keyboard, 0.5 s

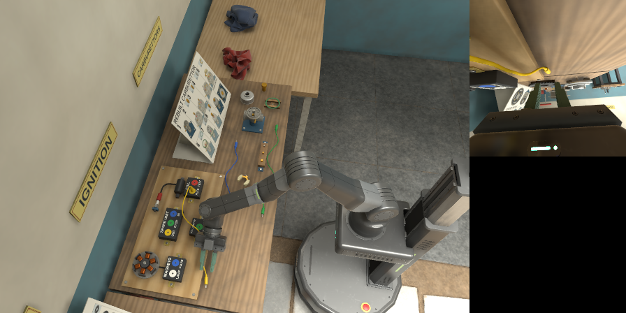R -137 1364 397, -16 56 -81, 98 0 -20, 28. Base. Camera 1420, -2 84 54, 100 3 0

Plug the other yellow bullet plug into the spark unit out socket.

> d1 f24 s37 i2 q1
